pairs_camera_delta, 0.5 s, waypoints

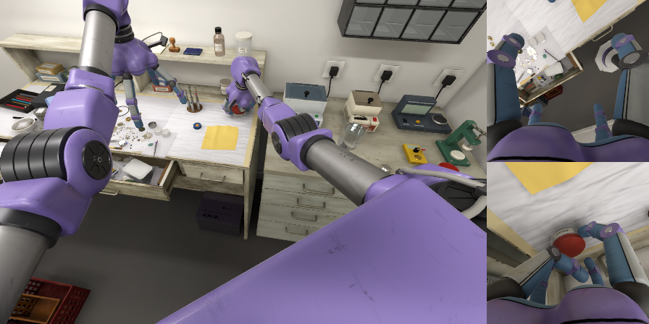R -21 -255 1038, -10 33 94, -28 -91 29, 15, tips 0 34 122, 40 0 180, 0 69 179, -40 0 180. L -302 -197 674, 0 63 78, 100 -3 2, 195, tips 0 110 179, 110 0 179, 0 -110 179, -110 0 179. Camera 674, 0 -63 -78

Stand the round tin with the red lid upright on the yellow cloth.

R: position x=-23 y=+15 z=-47 thumb thumb_x=+0 thumb_y=+0 thumb_z=+0 index index_x=-22 index_y=+1 index_z=-10 middle middle_x=+0 middle_y=+0 middle_z=+0 ring ring_x=+23 ring_y=-1 ring_z=-10 | L: position x=+0 y=+0 z=+0
